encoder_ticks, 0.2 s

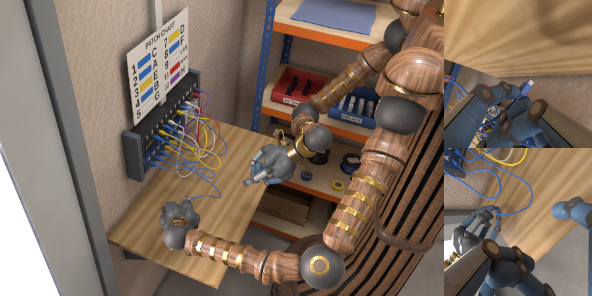R joints -13 36 -72 116 -6 -115 -84, 453 264 264, 65 14 -75, -75 28 -60, 0, tips 0 17 154, 75 0 179, 0 -24 111, -25 0 179. L joints 82 55 -98 83 -69 61 70, 666 364 119, 30 -77 -56, 24 64 -73, 0, tips 0 -33 116, 11 1 179, 0 8 148, -11 0 179. Torso joints 484. Base. Camera 266 1226 1254, 22 -72 -66, -94 -34 5
1900,2461,1227,3372,1978,738,1091,0,0,17,154,75,0,179,0,-24,111,-25,0,179,2977,2671,937,2994,1267,2736,2849,0,0,-33,116,11,1,179,0,8,148,-11,0,179,484,0,0,2048

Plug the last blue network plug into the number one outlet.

1901,2461,1227,3372,1978,738,1091,0,0,22,150,75,0,179,0,-26,113,-25,0,179,3003,2650,959,3008,1280,2747,2746,0,0,-34,119,-4,1,170,0,17,140,4,0,170,484,0,0,2048
